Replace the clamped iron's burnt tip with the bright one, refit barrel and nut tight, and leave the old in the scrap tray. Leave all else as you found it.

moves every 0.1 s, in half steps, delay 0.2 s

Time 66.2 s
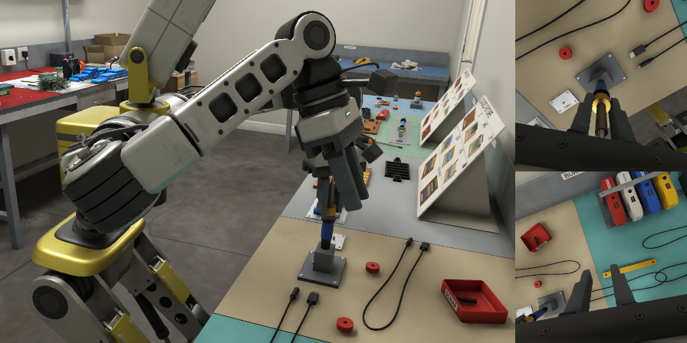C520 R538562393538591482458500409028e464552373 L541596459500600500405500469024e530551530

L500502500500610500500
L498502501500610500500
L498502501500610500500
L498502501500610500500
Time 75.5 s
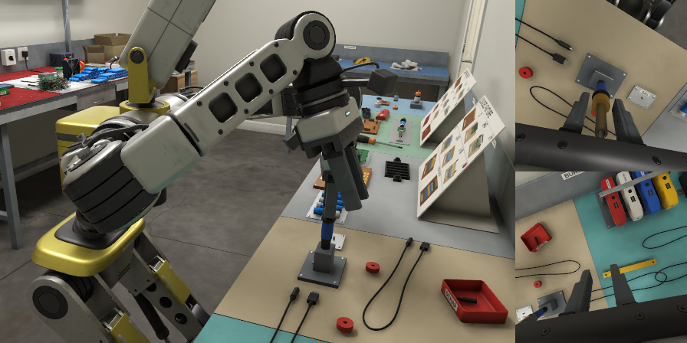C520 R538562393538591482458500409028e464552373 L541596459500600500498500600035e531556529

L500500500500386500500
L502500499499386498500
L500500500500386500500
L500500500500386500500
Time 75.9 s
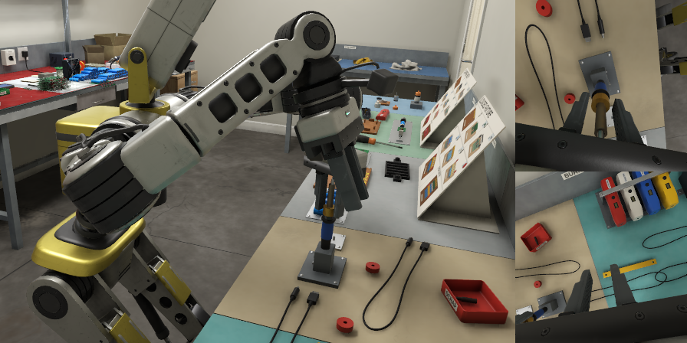C520 R538562393538591482458500409028e464552373 L541596459500600500425500566035e530554529

L500500500500386500500
L500500500500386500500
L500500500500386500500
L500500500500386500500
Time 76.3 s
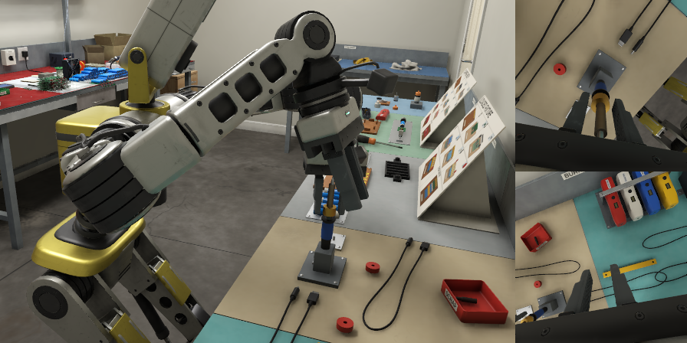C520 R538562393538591482458500409028e464552374 L541597459500600500401500489035e530552529

L500500500500386500500
L500500500500386500500
L500500500500386500500
L500500500500386500500
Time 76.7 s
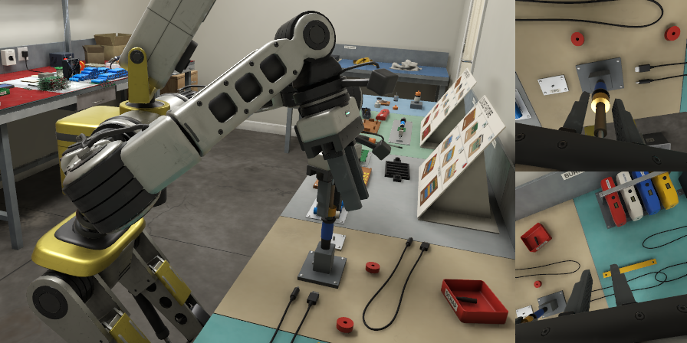C520 R538562393538591482458500409028e464552373 L541597459500600500441500419035e529550530

L500500500500386500500
L501500502500386500500
L500500500500386500500
L500500500500386500500
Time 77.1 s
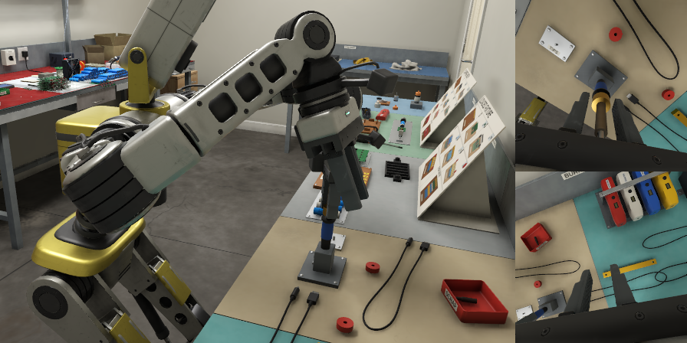C520 R538562393538591482458500409028e464552373 L541597459500600500520500402035e528547530

L500500500500390500500
L500500500500404500500
L498500501501428502465
L500498500500470500500
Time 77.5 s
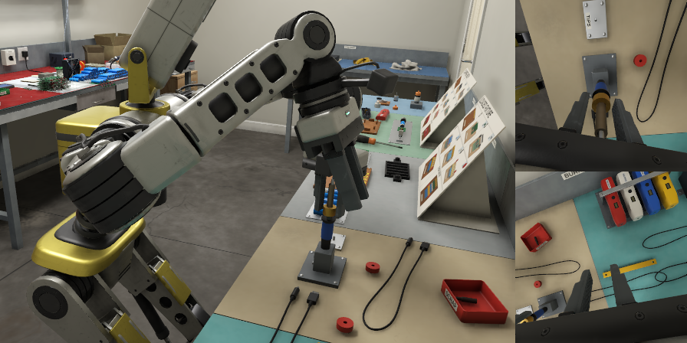C520 R538562393538591482458500409028e464552373 L541597459500600499586499448035e527544530

L500500500500512500500
L499500498500558500500
L499500498500594500500
L499500498500612500500
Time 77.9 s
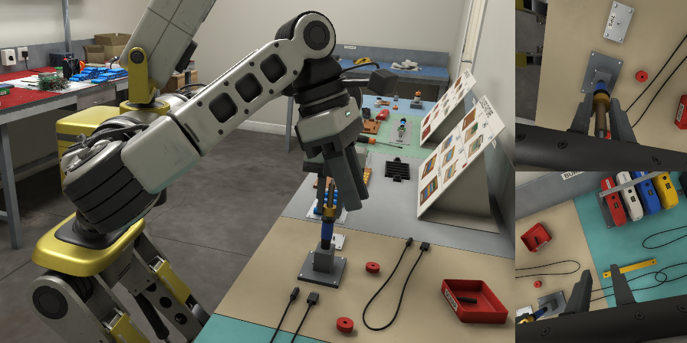C520 R538562393538591482458500409028e464552373 L541597459500600500596500472024e526543530

L499500498500616500500
L497500500500616500500
L497500500500614500500
L497500500500614500500
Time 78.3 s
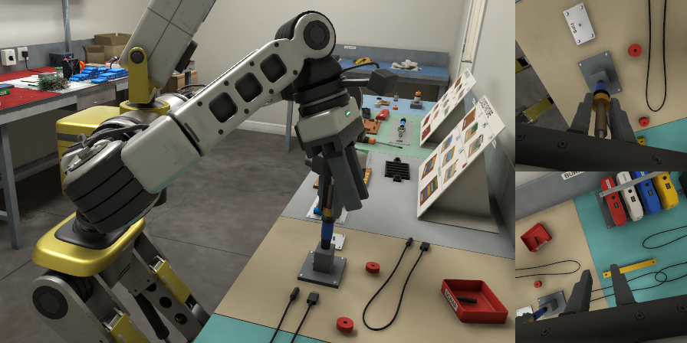C520 R538562393538591482458500409028e464552373 L541597459500600500552500415024e528546530

L497500500500616500500
L497500500500616500500
L497500500500616500500
L497500500500616500500
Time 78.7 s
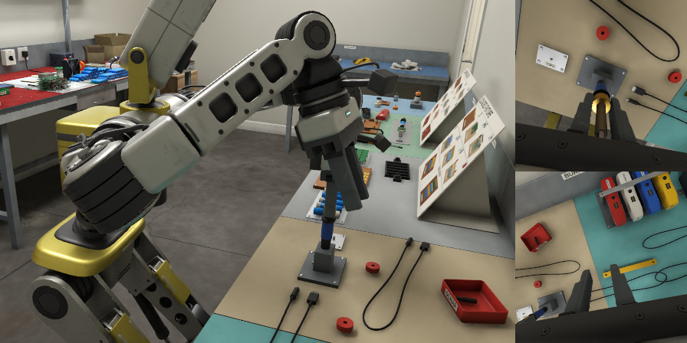C520 R538562393538591482458500409028e464552373 L541597459500600500472500404024e529549530

L498500501500616500500
L498500501500614500500
L498500501500614500500
L498498501500616500500
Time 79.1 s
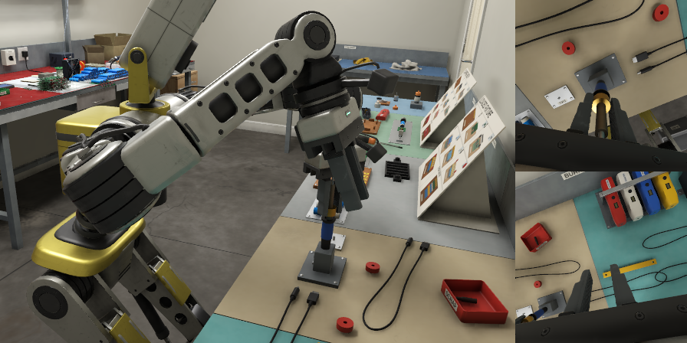C520 R538562393538591482458500409028e464552373 L541597459500600500410500456024e530552530

L498498501500616500500
L498498501500614500500
L498498501500614500500
L500498500500616500500
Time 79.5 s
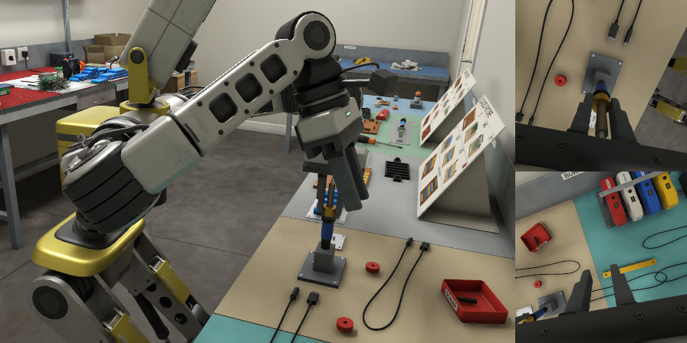C520 R538562393538591482458500409028e464552373 L541597459500600500407500537024e530554529

L500498500500616500500
L500498500500614500500
L500498500500614500500
L500498500500614500500
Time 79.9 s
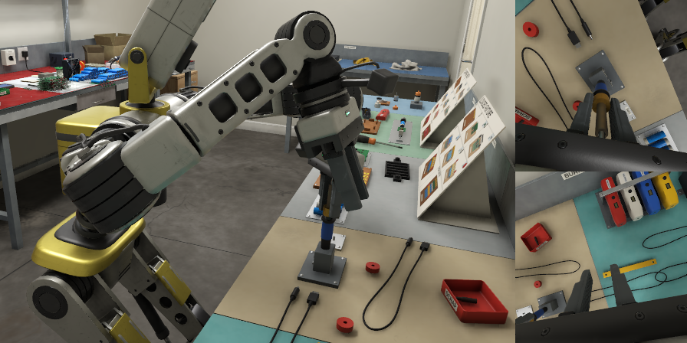C520 R538562393538591482458500409028e464552374 L541597459500600500465500594024e530556529

L500498500500614500500
L500498500500614500500
L500498500500610500500
L500498500500596500500
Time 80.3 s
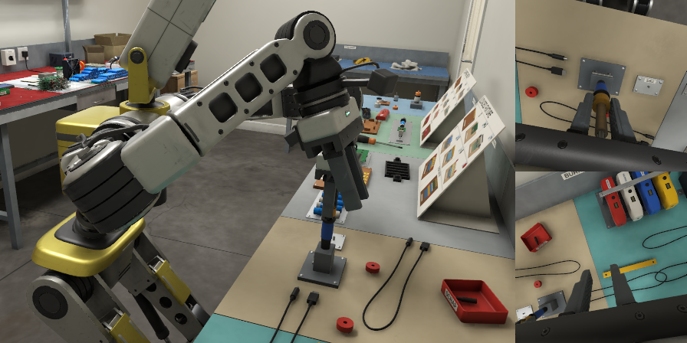C520 R538562393538591482458500409028e464552374 L541597459500600500545500589024e531557529

L499498498500576500500
L499498498500542500500
L499498498500516500500
hold
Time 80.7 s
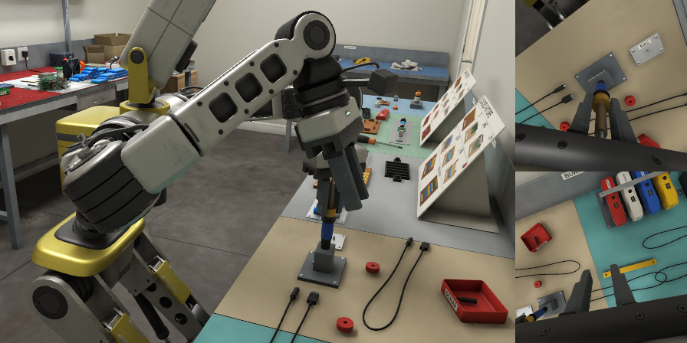C520 R538562393538591482458500409028e464552373 L541597459500600500592500540024e531558528

hold
L499498498500488500511
L499498498500470500500
L500500500500436500500
